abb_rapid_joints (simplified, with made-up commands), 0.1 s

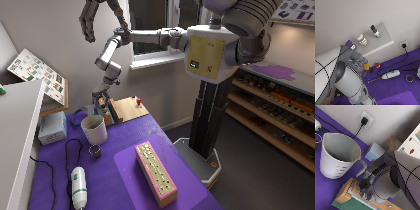R joints 68 72 -78 101 -128 59 -107, 649 -327 158, 0 0 -100, 97 -25 0, 20, tips 16 33 134, 26 71 136, 7 68 135, -11 47 60. L joints 110 38 -62 88 78 -98 72, 675 -6 606, 0 0 -100, -100 0 0, 104, tips 9 10 133, 25 -112 135, 6 -113 135, -11 -113 131. Torso joints 881. Base. Camera 893 461 687, -54 -61 -58, -74 67 -1
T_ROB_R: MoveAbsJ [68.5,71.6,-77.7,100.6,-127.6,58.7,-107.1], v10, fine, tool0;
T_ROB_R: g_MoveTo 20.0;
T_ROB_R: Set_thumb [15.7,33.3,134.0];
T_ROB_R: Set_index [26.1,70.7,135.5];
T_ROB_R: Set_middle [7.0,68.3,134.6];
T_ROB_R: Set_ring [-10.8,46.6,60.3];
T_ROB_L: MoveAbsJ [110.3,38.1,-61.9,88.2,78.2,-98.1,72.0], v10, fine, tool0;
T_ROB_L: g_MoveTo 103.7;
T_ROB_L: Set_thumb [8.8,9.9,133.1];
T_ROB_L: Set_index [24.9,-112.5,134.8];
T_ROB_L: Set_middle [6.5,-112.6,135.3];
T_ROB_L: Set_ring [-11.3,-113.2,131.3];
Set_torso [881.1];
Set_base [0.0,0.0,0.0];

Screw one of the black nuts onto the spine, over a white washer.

T_ROB_R: MoveAbsJ [68.0,71.4,-77.8,100.5,-128.2,58.4,-106.7], v40, fine, tool0;
T_ROB_R: g_MoveTo 5.0;
T_ROB_R: Set_thumb [13.8,43.6,131.0];
T_ROB_R: Set_index [24.4,61.6,133.3];
T_ROB_R: Set_middle [7.3,66.1,133.6];
Set_base [0.0,-0.1,0.0];
